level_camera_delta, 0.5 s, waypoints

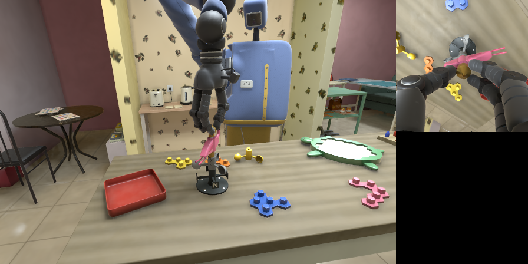R 35 193 586, 0 100 0, -70 0 -72, 20, tips 0 -21 177, 15 21 178, -15 21 178. Camera 403, -1 34 94, 100 4 0

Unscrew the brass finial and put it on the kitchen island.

R500503500500534500509t500494500i500504500m500503500
